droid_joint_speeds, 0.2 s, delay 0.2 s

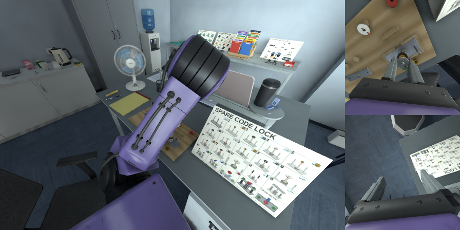R joints 152 27 59 75 12 -136 92, 461 -164 462, 0 0 -100, 0 100 0, 94. L joints 144 -8 -44 127 61 -47 85, 335 446 90, 0 0 -100, -52 -86 0, 30. Torso joints 654. Base. Head 56 42. Camera 97 70 627, 42 62 -67, 83 -56 0

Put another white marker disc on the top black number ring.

[0.00, 0.00, 0.00, 0.00, 0.00, 0.00, 0.00, 0.00, 0.00, 0.00, 0.00, 0.01, 0.00, 0.00, 0.00, 0.71, 0.000, 0.000, 0.000, 0.00, 0.00, 0.00]
